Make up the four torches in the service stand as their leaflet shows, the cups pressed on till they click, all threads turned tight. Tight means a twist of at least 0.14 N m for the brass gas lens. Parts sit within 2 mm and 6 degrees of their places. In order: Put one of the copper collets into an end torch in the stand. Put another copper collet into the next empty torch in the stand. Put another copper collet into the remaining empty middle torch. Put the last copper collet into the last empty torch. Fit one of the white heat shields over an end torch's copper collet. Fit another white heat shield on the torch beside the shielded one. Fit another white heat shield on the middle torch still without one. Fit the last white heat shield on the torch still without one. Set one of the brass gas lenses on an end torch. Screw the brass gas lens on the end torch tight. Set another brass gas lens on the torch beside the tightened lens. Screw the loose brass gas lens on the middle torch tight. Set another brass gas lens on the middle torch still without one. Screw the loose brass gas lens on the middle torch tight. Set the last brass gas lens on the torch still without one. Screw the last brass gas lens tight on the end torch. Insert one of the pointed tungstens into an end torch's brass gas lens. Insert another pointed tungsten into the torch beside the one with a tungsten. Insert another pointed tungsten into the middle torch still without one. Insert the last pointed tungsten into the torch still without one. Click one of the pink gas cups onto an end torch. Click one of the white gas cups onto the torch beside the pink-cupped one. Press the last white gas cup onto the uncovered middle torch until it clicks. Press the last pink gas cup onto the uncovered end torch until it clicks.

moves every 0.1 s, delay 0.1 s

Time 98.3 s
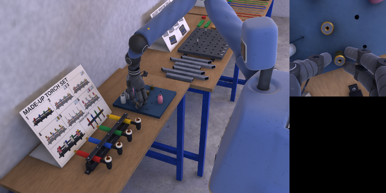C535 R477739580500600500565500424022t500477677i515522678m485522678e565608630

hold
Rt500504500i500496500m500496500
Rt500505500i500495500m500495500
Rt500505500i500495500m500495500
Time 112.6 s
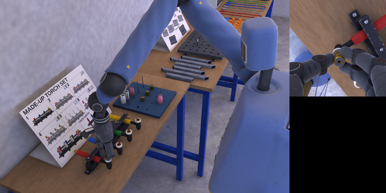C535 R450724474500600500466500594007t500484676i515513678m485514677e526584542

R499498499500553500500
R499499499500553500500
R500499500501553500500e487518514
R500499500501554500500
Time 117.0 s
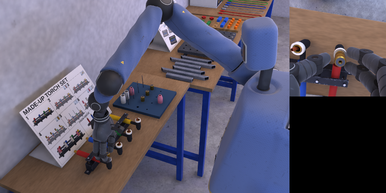C535 R450725476500600500464500407027t500475676i515525678m485524678e511607563

R499499500500452500500
R499499499500450500500
R499499498500450500500e509483487
R500499498500450500500
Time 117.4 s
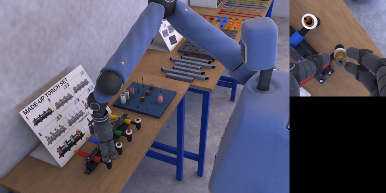C535 R449725476500600500533500406027t500475676i515524678m485524678e514602559

R500498498500448500500
R499498498500447500500e510483484
R499499498500447500500
R500499498500447500500e511483482
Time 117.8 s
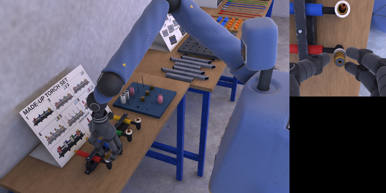C535 R449724476500600500593500464027t500475676i515524678m485524678e518594552

R501499498500447500500
R501498498500447500500e512484482
R501499497499447500500
R502499498499448500500e512485480
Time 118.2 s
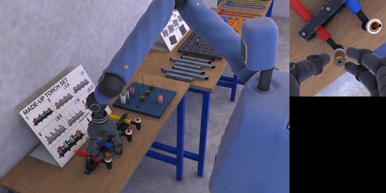C535 R449724475500600501591500541027t500475676i515524678m485524678e524587544

R502499498500447500500
R502498498500446500500
R502498499500449500500e508492487
R502499500499454500500e501499500
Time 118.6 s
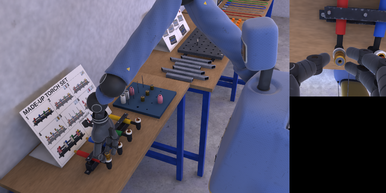C535 R449724474500600501536499593027t500475676i515524678m485524678e529580534

R502499500499457500500e499502504
R502499500500458500500e497503506
R502499499500457500500t500501500i500498500m500498500
R502499499500457500500t500504500i500495500m500495500e499501501
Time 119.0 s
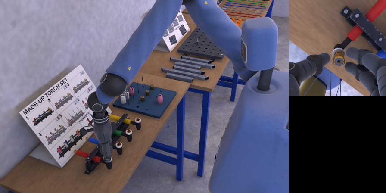C535 R450724474500600500472500596027t500475676i515524678m485524678e530579534

R502499500500457500500i500495500e500500499
R502499500500458500500t500504500i500495500m500495500e499501502
R502499500500459500500t500504500i500495500m500495500e500500500
R502499500500465500500t500504500i500495500m500495500e499502502
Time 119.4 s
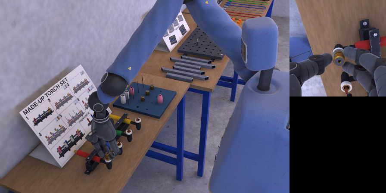C535 R450725475500600500421500561017t500479676i515519678m485519678e531579533

R501499500500480500500t500504500i500495500m500495500e496504506
R501499500500495500500t500504500i500495500m500495500e494506510
R501499500500502500500t500501500i500499500m500499500e495505507
R501499499500504500500t500505498i500496498m500496498e496504504
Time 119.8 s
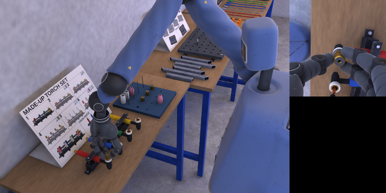C535 R450724475500600500408500540010t500482677i515515679m485515679e530580535

R501499499501508500500t500509496i500493497m500493497e495504504
R500499499501516500500i500492497
R500499499500532500500t500509497i500492497
R500499499500546500500i500492497m500493498
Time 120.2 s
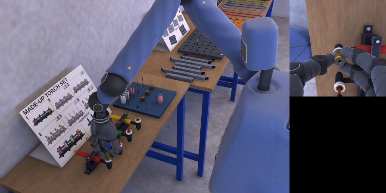C535 R450725475500600500414500551008t500483676i515514678m485514678e529581537

R499499499500552500500t500511496i500491497m500492497
R499499499500553501500t500513495i500489496m500491497e487517518
R499499499500553501500t500513494i500490496
R499499499500553500500
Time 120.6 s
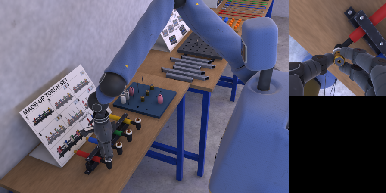C535 R450725474500600500479500598007t500483676i515513678m485513678e523588546

R499499499500553500500
R499499500501553500500
R499499500501553500500e488518513
R499499501500554500500
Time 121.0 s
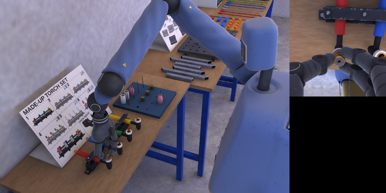C535 R449725474500600500555500584007t500484676i515513678m485513678e517596554

R500499501500553500500
R500499501500551500500e489518512
R500499501501549500500e492513508
R501499501501546500500e495509505
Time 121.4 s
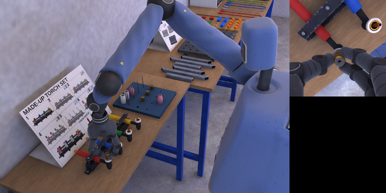C535 R449725475500600499595500531007t500484676i515513678m485513678e513604560

R501499501501544500500
R501499502500546500500e493514509
R501499502500549500500
R502499501501550501500
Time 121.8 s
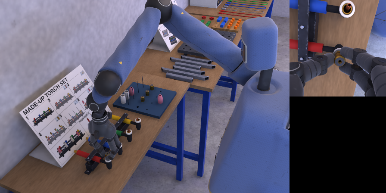C535 R449725476500600500589500455007t500484676i515514678m485513678e510608563

R502499501501550500500
R503500501500550500500e493516508
R503499500500550500500
R503499500501549500500
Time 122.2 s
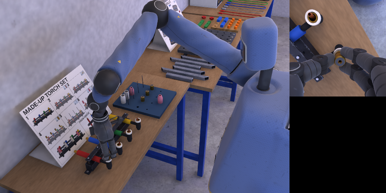C535 R449725476500600499535500406007t500484676i515514678m485514678e507616567

R503499500501548500500
R503500499501548500500e494514505
R503499499500547500500e499503501
R502499499500546500500e502495498
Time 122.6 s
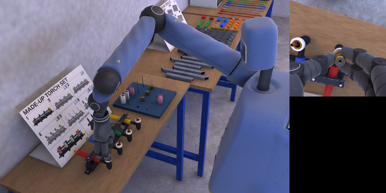C535 R450725476500600500465500406007t500484676i515514678m485513678e504622569

R502499499501545500500
R502499498501545500500e496509502
R502500498500545500500e500499499
R502499498500546500500e502495498
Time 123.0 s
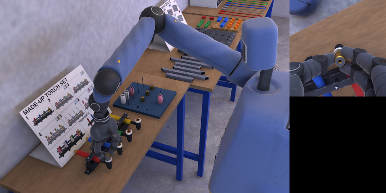C535 R450725476500600500414500448007t500484676i515514678m485513678e504623569

R501499498500547500500
R501499499500537500500
R501499499500519500500
hold
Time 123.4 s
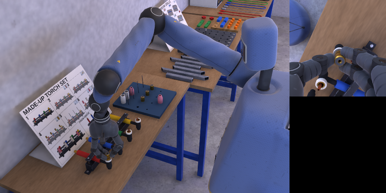C535 R450725475500600500400500504007t500484676i515514678m485513678e503624570

hold
R501499500501501500500t500507497i500493497m500494497e503493497
R501499500500499500500t500502499i500498499m500498499e506485495
R501499500500486500500t500499500i500501500m500501500e509479494
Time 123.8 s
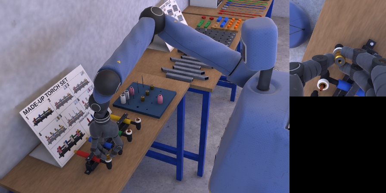C535 R450725475500600500400500506007t500484676i515514678m485513678e503623569

R501499501500471500500t500498500i500502500m500502500
R501499501500459500500t500497500i500503500m500504500e508485495
R500499500500452500500t500496500i500503500m500505500
R500499500500449500500t500494500i500507499m500511500e508484493
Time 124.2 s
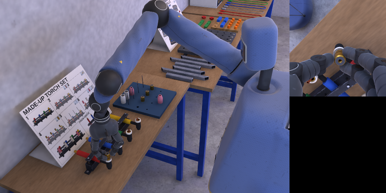C535 R450725476500600500408500461014t500481676i515519678m485516678e507615567

R500499500500449500500i500507499m500509500
R500499500500451500500t500496501i500505500m500505501e508484492
R499499500500454500500i500501500m500501500
R499498500500456500500
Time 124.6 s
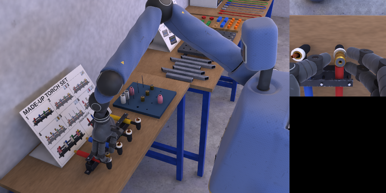C535 R450725476500600500458500409027t500476676i515525678m485524678e511608563

R499499499500454500500i500499500e503494496
R499499499500451500500
R499499499500450500500e507486490
R499498499500450500500
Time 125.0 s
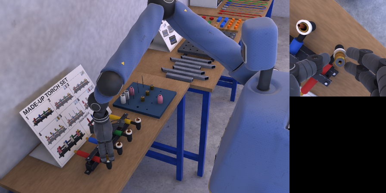C535 R449725476500600500526500404027t500475677i515524678m485524678e513603560

R499498498500450500500
R499499498500449500500e509484484
R500499498500449500500
R501499497500448500500e511483482
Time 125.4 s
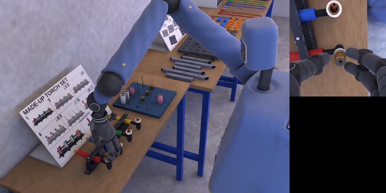C535 R449725476500600500585500447027t500475677i515524678m485524678e517596554

R500499498500447500500
R500498498500447500500
R501498497500447500500e511484481
R501499498500447500500
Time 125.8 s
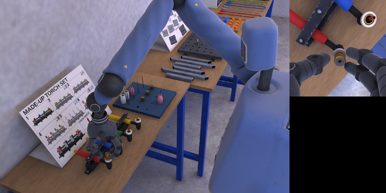C535 R449725475500600501597500522027t500475677i515524678m485524678e522588546

R502499498500447500500e513485479
R502499498499447500500
R502498498499447500500
R502498499500450500500e506493489
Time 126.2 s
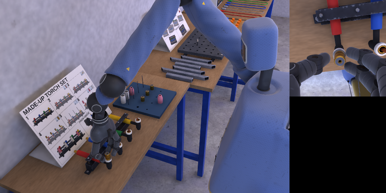C535 R449725474500600500553500585027t500475677i515524678m485524678e528582536

R502499500500455500500e500500500
R501499500500500500500e498501501
R500499500
hold
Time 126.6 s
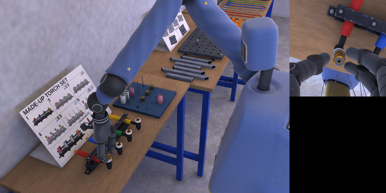C535 R449725475500600500526500597027t500475677i515524678m485524678e530580533

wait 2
Rt500501500
R501499499t500506500i500496500m500496500e497504505
Re495506509
Rt500506500i500495500m500496500
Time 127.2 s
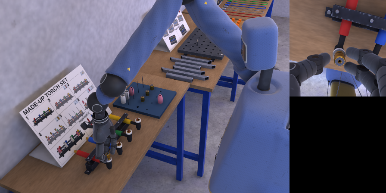C535 R449725474500600500527500596025t500476677i515523678m485523678e530580534

R501499500t500506500i500495500m500496500
R501499499500501500500t500506500i500495500m500496500e497504506
R501499499500502500500t500501499i500495500m500496500e494506510
R501499500500503500500t500500499i500499500m500496500
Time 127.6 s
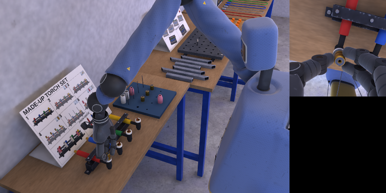C535 R450725474500600500528500596012t500483677i515518678m485518678e529581536

R501499500500504500500i500501500m500496500
R501499499500507500500t500503499i500498499m500499500
R500499500500514500500t500509497i500494498m500497498
R500499500500530500500t500513495i500489496m500493497
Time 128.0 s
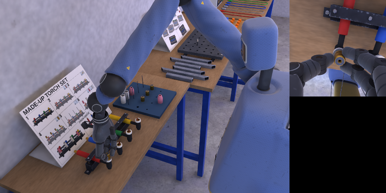C535 R450725474500600500534500594011t500482677i515517678m485515678e527582538

R500499500500546501500t500514494i500489496m500492496
R500499501500553500500e487517520
R500499501500553500500
R501499501500552500500
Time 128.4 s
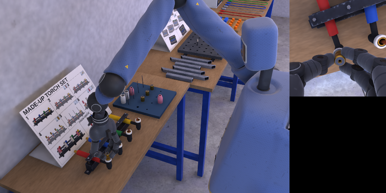C535 R449725475500600500581500559008t500484676i515515677m485514677e523588546

R502499502500553500500m500493498e487518518
R502499502501553500500
R502499501501553500500
R503499501500552500500
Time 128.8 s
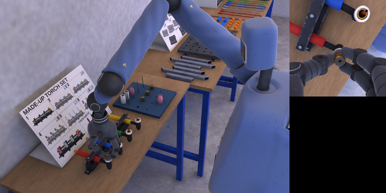C535 R449725475500600500599500485007t500484676i515514677m485514677e518595554

R503499501500552500500e489520515
R503499501500550500500
R503499500500546500500e491516510
R503499500500544500500e495509505
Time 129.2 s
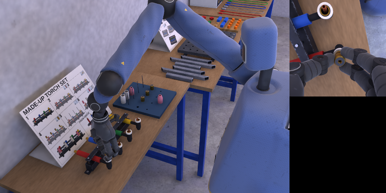C535 R449725476499600500561500421007t500484676i515514677m485514677e513603561

R504499499500545500500e495508504
R504499499500548500500e493513507
R503499499500550499500e491517508
R503499499500550499500
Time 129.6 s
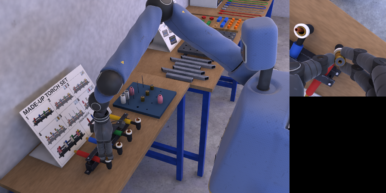C535 R450725476499600500497500400007t500485676i515514677m485514677e511608564

R503499498500549500500
R503499498501550500500e491517506
R503499497500550500500
R502500497500550500500e492516504
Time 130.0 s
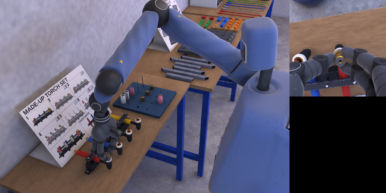C535 R450725476500600500430500428007t500485676i515515678m485514677e507615567

R502499498500544500500
R502499498500525500500
R501499499500508500500
R501499499
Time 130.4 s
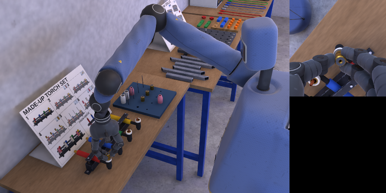C535 R451725475500600500402500479007t500485676i515515678m485514677e505621569

hold
Rt500508497i500494498m500495498
R501499499500502500500t500502500i500498500m500499500e502495497
R501499499500498500500t500499500i500501500m500501500e506485493
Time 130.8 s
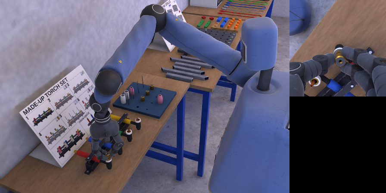C535 R451725475500600500402499480008t500485676i515515678m485514677e505621569

R501499499501484500500t500498500i500502500m500502500e508481491
R500500500500470500500t500497500i500503500m500504500
R500500500500459499500t500494500i500505500m500506500e507487495
R500499501500453499500t500493500i500508500m500508500
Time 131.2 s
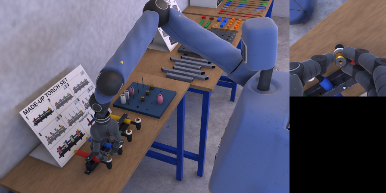C535 R451725476500600500412500452014t500482676i515518678m485518678e508614566

R500498500500450500500t500494500i500506500m500508500e508483492
R499498500500450500500i500503500m500504500
R499499500500451500500m500501500e505491495
R499499499500454500500t500499500
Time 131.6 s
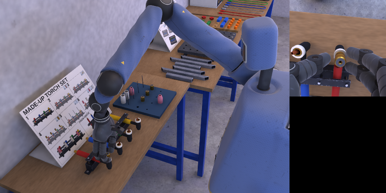C535 R450725476500600500466500406027t500475676i515525678m485525678e511606562

R499499500500456500500
R499498499500455500500
R499499499500451500500e508484488
R499499499500450500500
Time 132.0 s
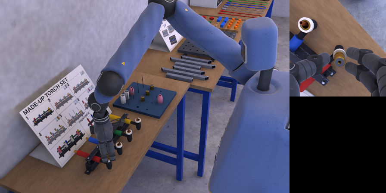C535 R450725476500600500524500403028t500475677i515524678m485525678e514602559

R499498498500450500500e510483485
R499499498500449500500
R500499498500448500500e510484483
R500499498500447500500
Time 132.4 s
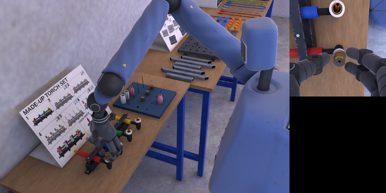C535 R449725475500600500589500454028t500474677i515524678m485525678e518594553

R500498497500447500500e511483481
R501499497500447500500t500505500i500495500m500496500
R501499498500447500500e512485481
R501499499499449500500t500505500i500495500m500496500
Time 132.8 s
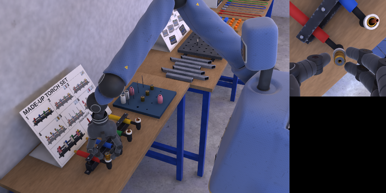C535 R449725475500600501598500521026t500475677i515524678m485524678e523587544

R501498498499455500500t500505500i500495500m500496500e510488483
R501498499500466500500t500505500i500495500m500496500
R501498499500483500500t500505500i500495500m500496500
R501499499500497500500t500500501i500495500m500496500
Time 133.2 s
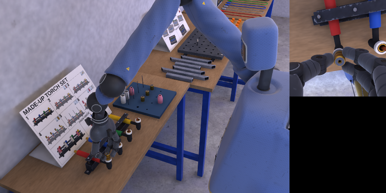C535 R449725474500600501562499578013t500482677i515517678m485518678e528581536

R501499500500502500500t500499500i500499500m500496501
R501499500500505501500m500499500
R501499499500509501500t500507497i500496498m500498499
R500499499500518500500t500511496i500492497m500495497
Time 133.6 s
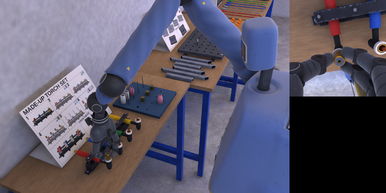C535 R449725475500600500566500576012t500481677i515515679m485516678e528581536

R500500500500534500500
R500499501499548500500t500510497i500492497m500494498e487515522
R501499501500553500500t500511496i500491497m500493498
R501499501500554500500t500512495i500490496m500492497
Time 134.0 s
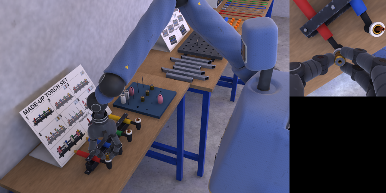C535 R449725475500600500595500531008t500484676i515514678m485515677e525585542

R501499501500554500500t500513494i500490496m500491496e487520521
R502499501500553500500i500490496
R502499500500552500500
R502499500500552500500m500492497e487518516
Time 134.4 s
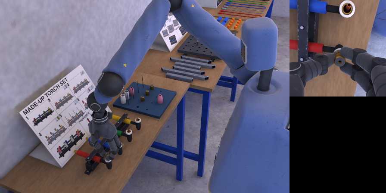C535 R449725476500600500589500454007t500485676i515513678m485515677e520593552

R502499500501551500500
R502499499501551500500
R502499499500550500500e490520514
R503500500500550500500
